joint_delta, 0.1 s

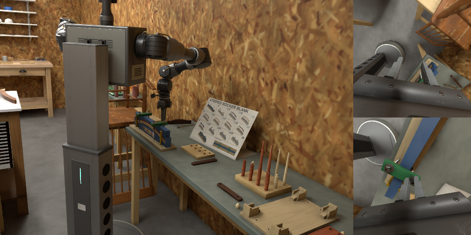R joints 82 21 -116 113 -66 -17 -96, 406 -157 155, -1 0 -100, 100 9 -1, 12. L joints 107 46 -118 121 -71 2 53, 448 316 308, 0 0 -100, 95 -32 0, 48. Torso joints 894. Base. Camera -1223 -903 667, 89 36 -27, 39 -92 5

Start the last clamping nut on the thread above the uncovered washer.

R480510531494475494788488 L500500500501500500500500 B500500500
